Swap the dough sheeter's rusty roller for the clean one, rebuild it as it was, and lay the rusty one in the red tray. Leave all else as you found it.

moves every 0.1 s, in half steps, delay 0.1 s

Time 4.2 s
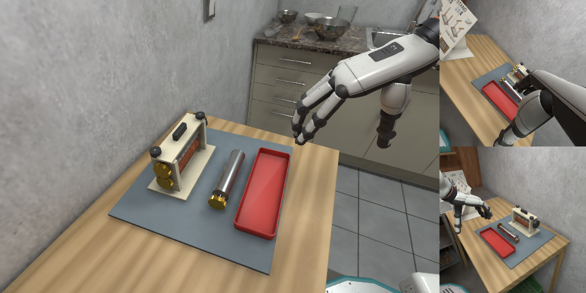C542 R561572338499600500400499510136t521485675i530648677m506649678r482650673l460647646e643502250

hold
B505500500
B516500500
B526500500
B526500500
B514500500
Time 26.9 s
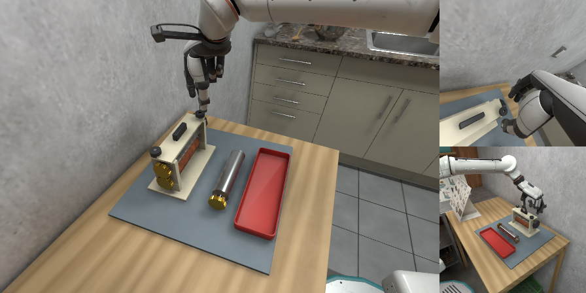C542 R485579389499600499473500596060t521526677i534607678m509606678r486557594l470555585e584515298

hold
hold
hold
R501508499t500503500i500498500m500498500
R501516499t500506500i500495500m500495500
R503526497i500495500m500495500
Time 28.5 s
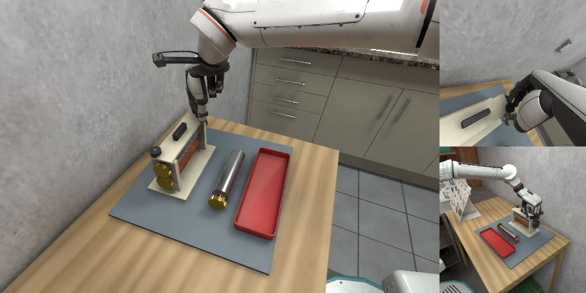C542 R485589389500600500474500597027t522542677i534590678m509589678r486557594l470555585e582516298

Rt500505500m500500499
Rt500502500
Rt500504499i500495499m500496499r500500499l500500499
Rt500508497i499492498m500493498r500500496l501501497
Rl501501496
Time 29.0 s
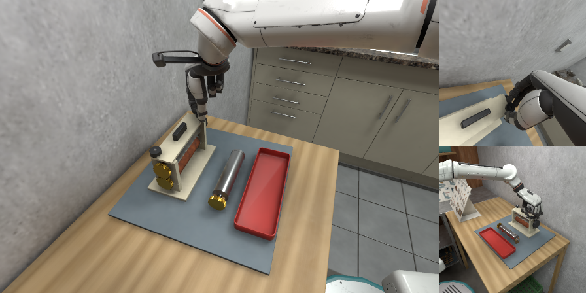C542 R485589389500600500474500597021t522546677i534589678m509588678r486557593l470555584e582516298

Rr500500496l501501496
Rt500509497m499494498r500500496l501501496
R503496497500496500500t501511497i499493498m499493498r500501496
R503496497500474500500r500501496l500501497
R503498497500452500500r500501496l500501497
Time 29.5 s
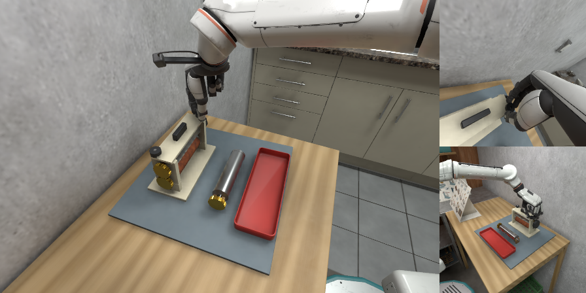C542 R485589389500600500470500595019t522547676i534588678m508586678r486558586l470557578e584515298

R504498498500446500500r500501496l500501497
R504498498500446500500i498492498r500501496l500501497
R504496498499446501500
R506496500499448501500r499502498l500501498
R506498500499448501500
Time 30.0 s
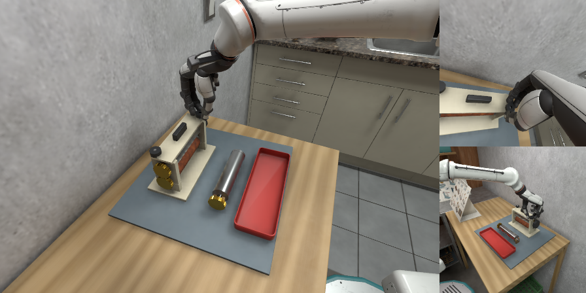C542 R485589389501600501430500572019t522547676i534588678m508586678r486559581l469559573e588514300

R504498498499448501500
R503498500497446503500
R504498501496444502500
R506498500497438500500
R504500498497434500500
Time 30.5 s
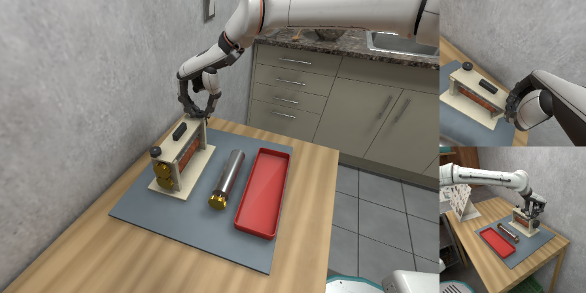C542 R485589389501600501404500529019t522547676i534588678m508586678r486560580l469559572e588518308

R504500501497438500500
R503498500497442500500
R504496498497458500500t499510497r500501499
R504496498497482500500
R504494498
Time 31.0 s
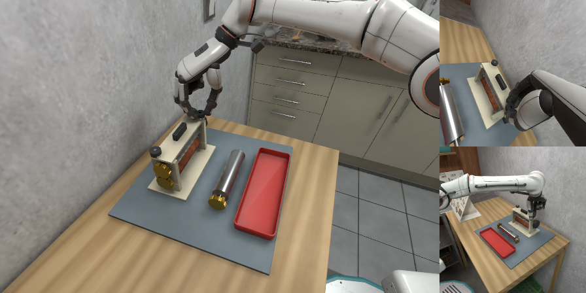C542 R485589389500600501403500475019t522547676i534588678m508586678r486561580l469559572e581533322

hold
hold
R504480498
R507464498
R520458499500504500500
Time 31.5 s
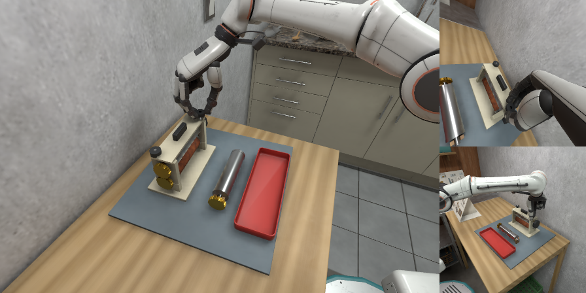C542 R485587389500600500404500474019t521547676i533587678m508586678r486561579l469559572e580534323

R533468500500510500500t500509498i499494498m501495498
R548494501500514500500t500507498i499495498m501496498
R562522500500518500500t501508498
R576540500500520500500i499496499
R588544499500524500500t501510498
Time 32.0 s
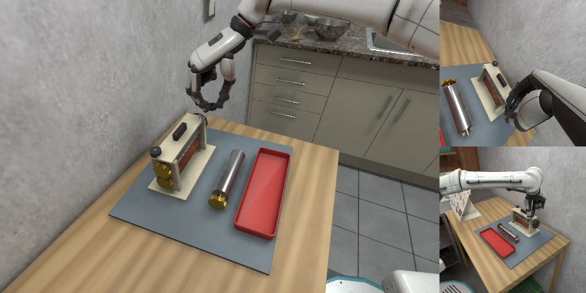C542 R495584390500600500401500484019t521546676i534586678m509585678r486561579l469559572e588524318

R593550499500526500500t501512497i499494498m500495498
R598554500500526500500
R598554500501526499500
R598554500500526497500
R599554499500526497500
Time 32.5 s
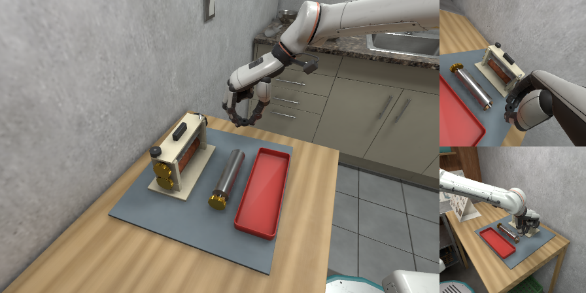C542 R520598391499600500400499508019t521546676i534587678m509585678r486561579l469559572e603511306

R598554500499526499500
R586552501500524500500
R568552500501520499500
R545548498500512497500
R521538498500504497500
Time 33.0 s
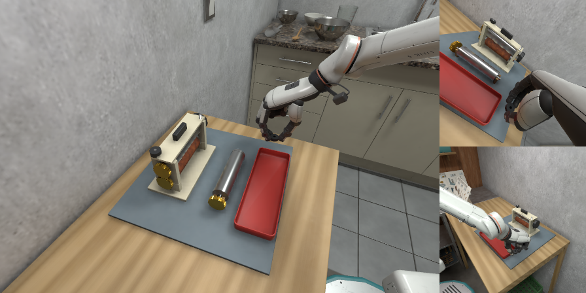C542 R545614391498600499405498532019t521546676i534587678m509585678r486561579l469559572e612506299

R504532498t501510498i499495499
R499526499t501508498i499496499m499496499
R500520497
hold
hold
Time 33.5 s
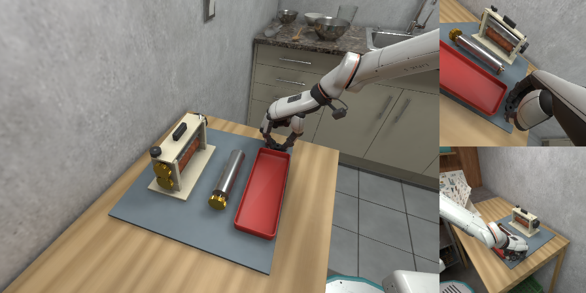C542 R547623391499600499406499534019t522546676i534587678m508585678r486561579l469559572e612507302

hold
hold
hold
R499498499
hold
R499498499
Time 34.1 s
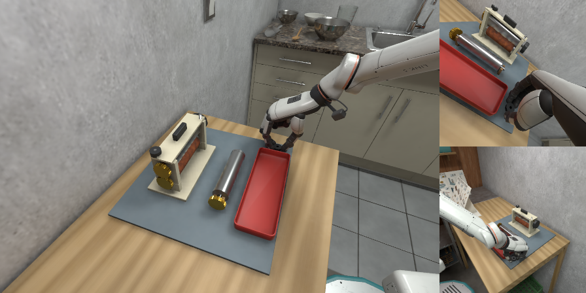C542 R547623391499600499406499534019t522546676i534587678m508585678r486561579l469559572e612507302

hold
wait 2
Rt500504499i499498499m500498499
Rt500501500i500499500m500499500
R500496497t500499500i500501500m500501500
R500492497t500498500i500502500m500502500
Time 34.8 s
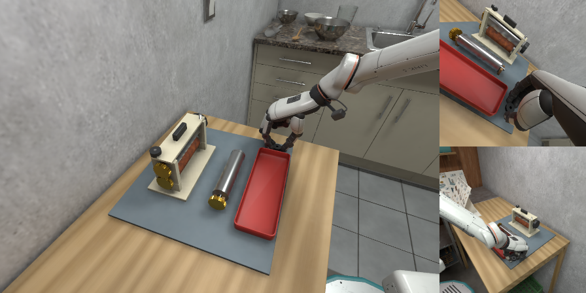C542 R547623391499600499406499534020t522545677i534588678m508586678r486561579l469559572e612507302

R500476500t500498500i500502500m500503500
R499458499t500497500i500503500m500503500
R496430496500502500500t500493500i500508500m500509500r500498505l501498505
R484408491t500493500m500509500l500498504
R458404480501506499500r500496506l501497508
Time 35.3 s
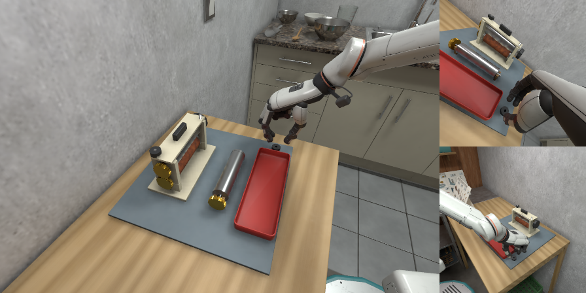C542 R546611391499600499406499535034t521539677i534595678m508594678r486559582l469558575e613505298

R432414470501510499500m501502500r500498507l500499505
R409432460500512500500r500499506l500500504
R398454455500514500500r500501505l501500502
R392466452500514500500r500500503l501500502
R390466451501514501500r500500503l501500502
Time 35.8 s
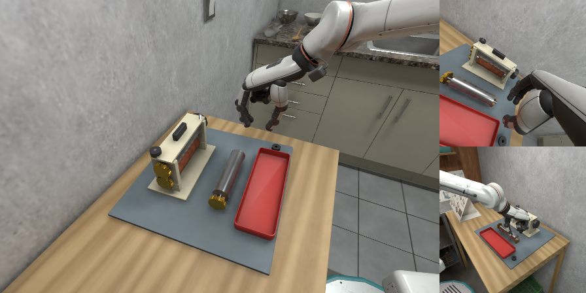C542 R524593381500600499410500545040t521536677i534597678m509597678r486557592l469556582e612503289

R393468451501514501500l500500502
R393468451500516503500l500499502
R393468451500516503500
R392468449501514501500
R393468451501514501500l501500500
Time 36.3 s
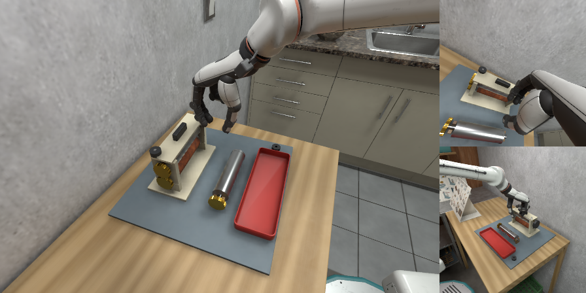C542 R494584368501600500418501557040t521536677i534597678m509597678r486557594l469555585e603505288

R393468451500514503500
R396470450500514503500
R399474453501514501500
R415488460501512501500
R438508470500508503500
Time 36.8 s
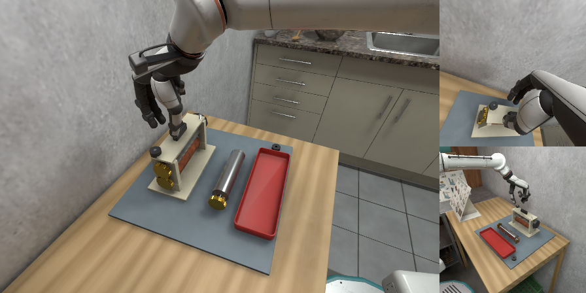C542 R463577355501600500428501569040t521536677i534597678m509597678r486557594l470555585e582513289

R468526484500504503500
R490532493
R500520500
hold
hold
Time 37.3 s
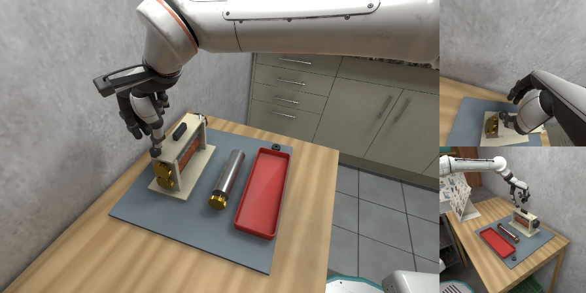C542 R458582353500600500429500570040t521536677i534597678m509597678r486557594l470555585e579515290

hold
hold
R503498500
R506498500
hold
R503498500
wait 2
R504508498
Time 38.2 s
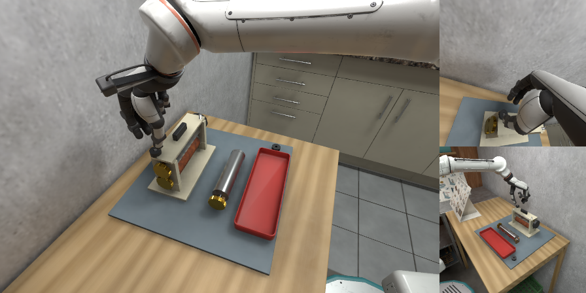C542 R458582353500600500429500570040t521536677i534597678m509597678r486557594l470555585e579515290

R504516498
R503524497
R501524499
R500520500
R502512504
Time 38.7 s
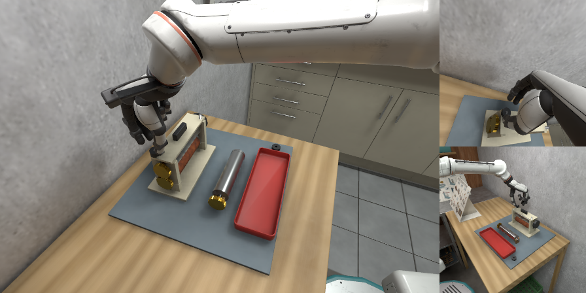C542 R458587353500600500429500570040t521536677i534597678m509597678r486557594l470555585e579515290

R505506515
R507504528500502500500
R500504533
R490504529t497505499
R480504522t499507499
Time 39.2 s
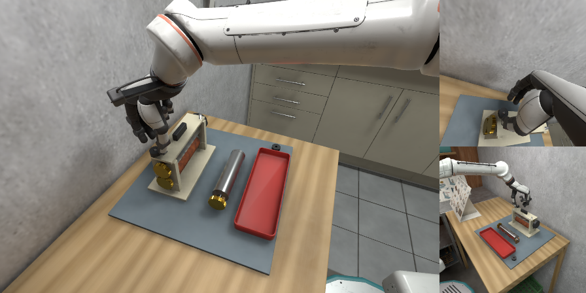C542 R459589357500600500429501571046t522530677i534597678m509597678r486557594l470555585e577517292

R475504512t501510499
R473504500t505510499
R474502487501502501500t507509499
R482500475t509504500
R489500468t511500501
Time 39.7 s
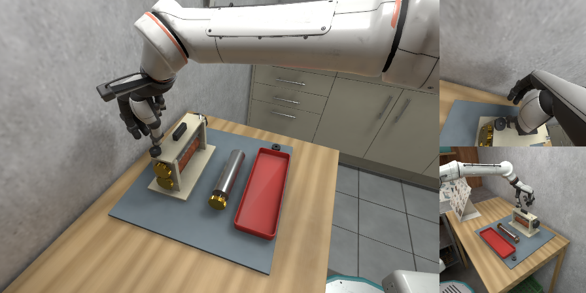C542 R453589360501600500429501571036t514541675i534597678m509597678r486557594l470555585e572522295

R501500466t510494502
R513500471t506491502
R523500478t503487503
R531502487t498484503
R531502502500502500500t494485502
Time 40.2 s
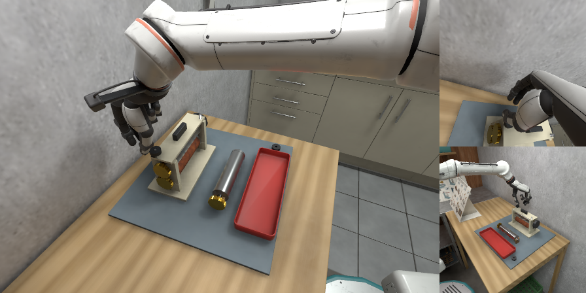C542 R453589353500600500430500571032t530545675i534597678m509597678r486557594l470555585e574519291

R529500513t491488502
R522502523t489493501
R511500529t490499500
R498498528t493503499
R488496525t496506499
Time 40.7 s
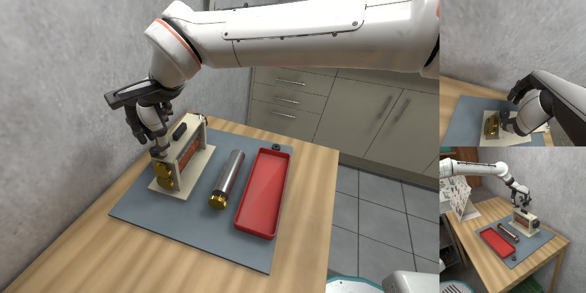C542 R458589356500600500431500572051t521526678i534597678m509597678r486557594l470555585e578516291

R481498515t499509499
R476496505t502511499
R474496493t505512499
R477496481t509511499
R485498472t511507499
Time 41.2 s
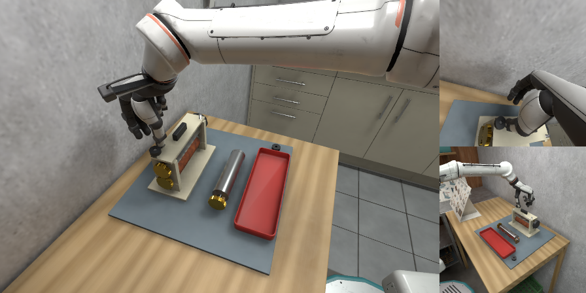C542 R454589360501600500430500572043t512534676i534597678m509597678r486557594l470555585e572521294

R493496466499504501500t514502500
R500496470t513494502
R508498480t508490503
R509500487t504487503
R509502490t500485503
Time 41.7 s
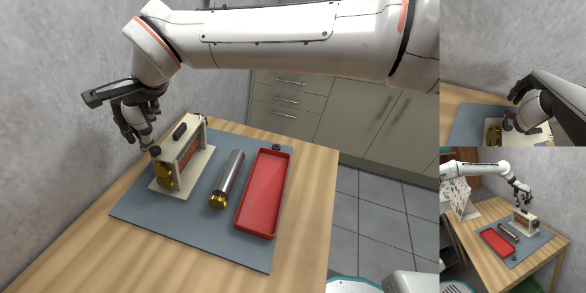C542 R451589355500600500431500572029t527547674i534597678m509597678r486557594l470555585e572520292

R511504491t496487502
R512502492t494489502
R521500495t492491501
R528498499t492493501
R529498510t491497500
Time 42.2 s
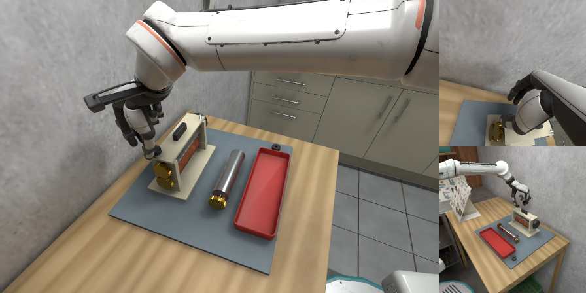C542 R454589353500600500431500573044t528532677i534597678m509597678r486557594l470555585e575518291

R523496519t492501500
R515498525t493504499
R504496528t495506499
R494496524t499508499
R485498516500502500500t501508499
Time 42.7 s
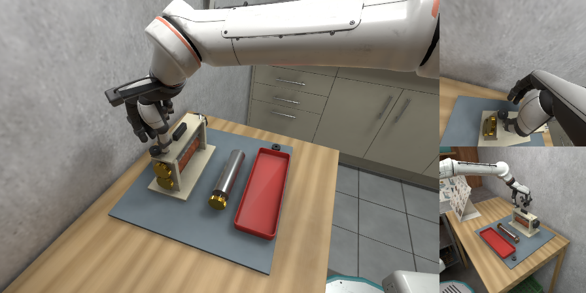C542 R458589358500600500431501573047t516529677i534597678m509597678r486557594l470555585e576518293

R478498509t503509499
R473498500t505509499
R475498485t508507499
R481498477501502501500t509504500
R490498466t512500501
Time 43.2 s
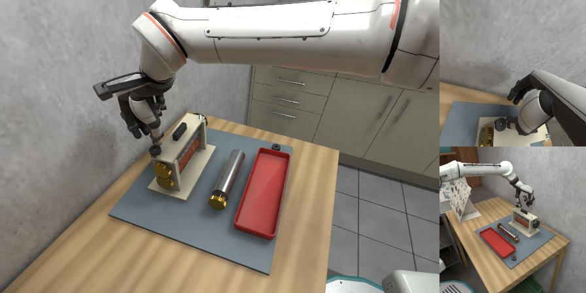C542 R453589360501600500432501573034t513542674i534597678m509597678r486557594l470555585e571522294

R501498463t511494502
R514498470t507490502
R525502476t504486503
R531504487t499483504
R531502502t494485503
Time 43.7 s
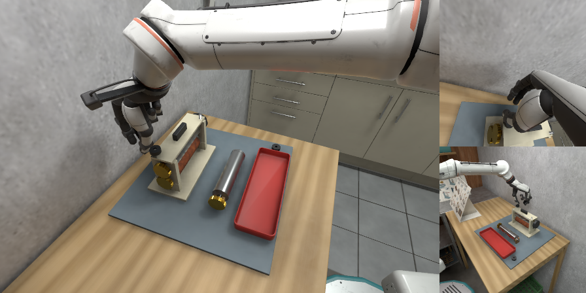C542 R453588353500600500432500573032t531544675i534597678m509597678r486557594l470555585e574519291

R527502514t491488502
R522502523t490494500
R511500526500502500500t490500499
R501496528t493505499
R488498522t495508499
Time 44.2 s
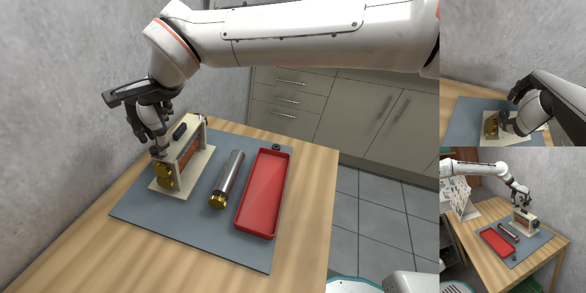C542 R458589357500600500433500574052t522525678i534597678m509597678r486557594l470555585e577516291

R481498515t498510499
R476498505t502511499
R474498493t506512499
R477496481t509510499
R483496471t511506500
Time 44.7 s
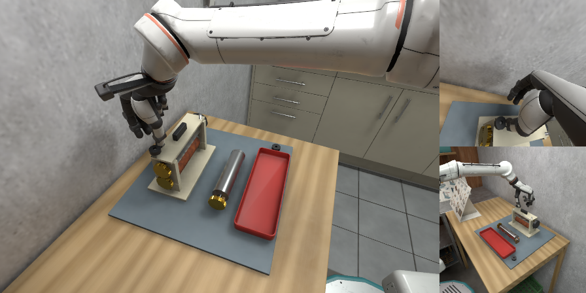C542 R454589361501600500433500574042t512535676i534597678m509597678r486557594l470555585e572521294

R494496465t513501501
R507496463500504500500t511493502
R520500472t507489502
R527504479t503485503
R532504492t498484504
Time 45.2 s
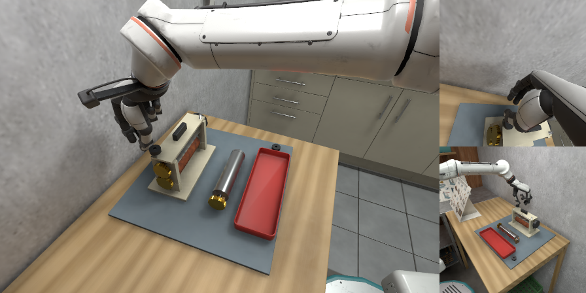C542 R453588354500600500434500575028t528548674i534597678m509597678r486557594l470555585e573519291

R534502501t494488503
R532504494t492492501
R527500479t493498500
R516496480t496503499
Rt498506499
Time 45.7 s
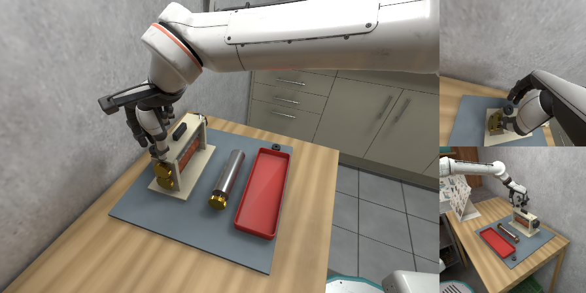C542 R460589351500600500434500575047t523529678i534597678m509597678r486557594l470555585e580514288

Rt500505499
hold
Rt500503500i500497500m500496500
Rt500505500i500494500m500494500
R501500501m500494500
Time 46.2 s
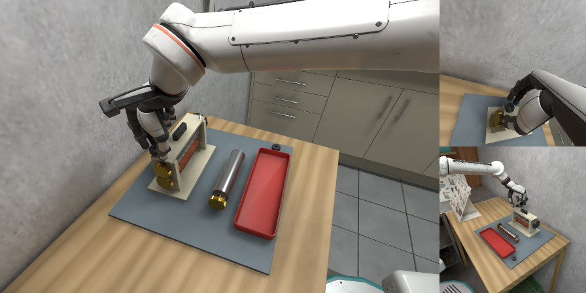C542 R461589350500600500434500575038t521536677i534596678m509595678r486557594l470555585e580514288

Rt500505500i500494500m500494500
Rt500504500i500494500m500494500
Rt500504500i500494500m500494500
Rt500504500i500499500m500497500
Rt500505500m500499499
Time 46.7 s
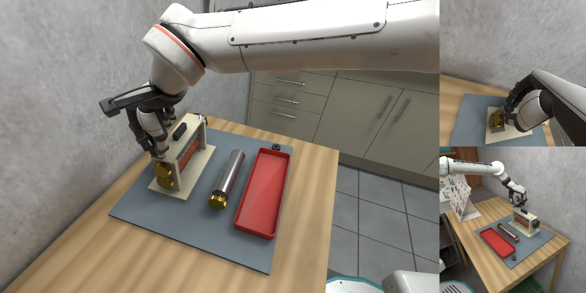C542 R461589351500600500434500575023t521543677i534588679m509587679r486557594l470555585e580514288

Rt500501500i499497499m500497499
Rt500504499i499494499m499495498r500500499l500500499
Rt500508497i499492498m499492497r500500496l500500496
Rt501512497i499491498m499492497l501501496
Rr500500496l501501496
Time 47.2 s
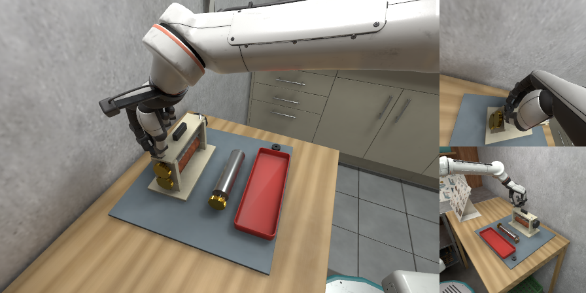C542 R461589351500600500434500575019t521545677i534587679m509585678r486557592l470556583e580514288

R501498499500496500500t501512497r500500496l501501496
R504498498500478500500r500500496
R504498498500460500500r500501496l500501497
R503498500499450501500t501510497r500501496l500501497
R504498501497448500500t501511497i498491497r500501496l500501497
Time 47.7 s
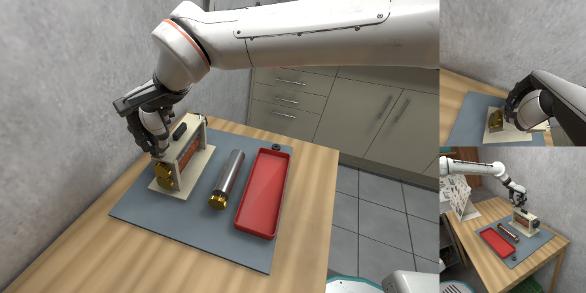C542 R461589351501600501423500563018t521546676i534586679m508585678r486557586l470557577e582513289

R504500501497448500500r499501496l500501497
R504500501499446501500r499501497
R504498501499444501500r499502498l500501498
R504498501497444500500
R504500501497442500500
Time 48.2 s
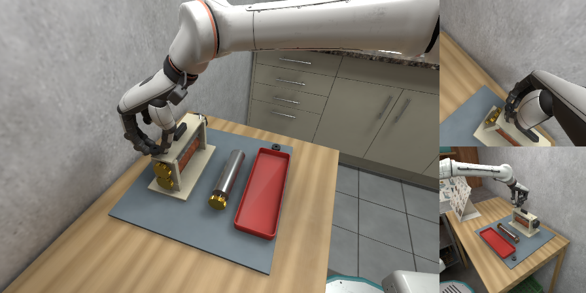C542 R460589351501600501401500516018t521546676i534586679m508585678r486559580l469559573e581516295

R504500501497436500500r500502499
R504500501497436500500
R504500501497442500500
R504498501497454500500
R504496501499474499500
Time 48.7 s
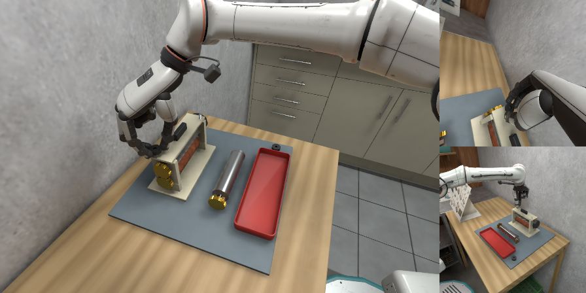C542 R460589351499600501410500456018t521546676i534586679m508585678r486561579l469559572e570531309

R504494501
hold
hold
R506478500
R507460498
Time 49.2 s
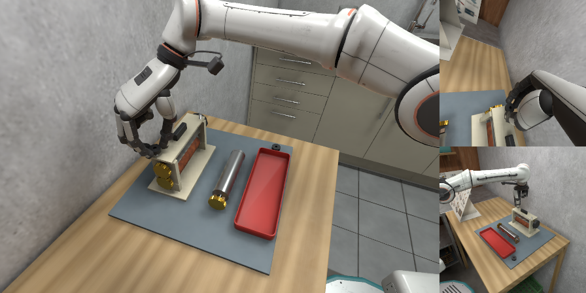C542 R460588351500600500414500450018t521546676i534586679m508585678r486561579l469559572e569533310

R519456488500504500500
R532468475500508500500t501510497i498493497m501495498
R541494464500512500500t501508498i498494498m501496499
R545518460499512499500t502510497i499493498
R549530458499512499500t502512497m500495498
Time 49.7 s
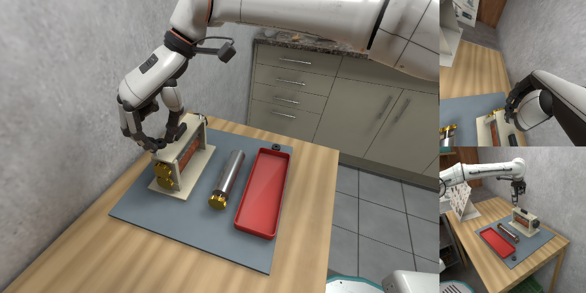C542 R466581346500600500411500455019t521545676i534586678m509584678r486561579l469559572e576523304

R556534454500514500500t502513497i498492498
R563536446500516500500
R570540442500518500500
R578546436500520500500
R583552430500522497500
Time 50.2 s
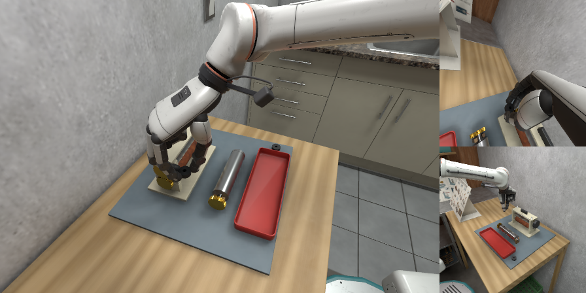C542 R481592333500600500405499469018t521546677i534586679m509584678r486561579l469559572e594508290

R585554429500522497500
R586554427499522499500
R586554430499522499500
R581554433500520497500
R568552443500516497500
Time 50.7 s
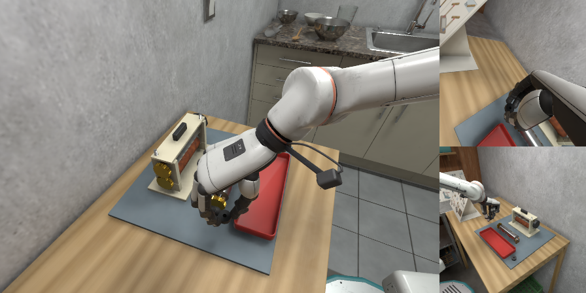C542 R506608312499600499400499492018t521546677i534586679m509584678r486561579l469559572e620500271

R552548458500512497500
R527544479
R510538493
R503532500499500499500t501511497
R501524501t501508498i499493498m500497499
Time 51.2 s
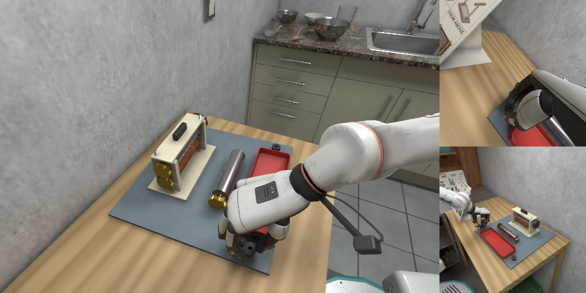C542 R515620304500600500400500500018t521546677i534586679m509584678r486561579l469559572e624500269

R501512501
R500502500i499494498
hold
hold
hold
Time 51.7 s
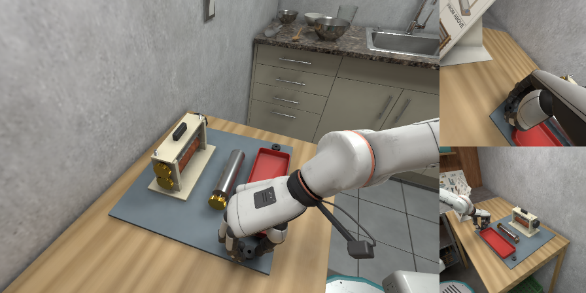C542 R515623304500600499400500500019t521545677i534586678m509584679r486561579l469559572e622500270

hold
R499500499
hold
hold
R500498500t501508498
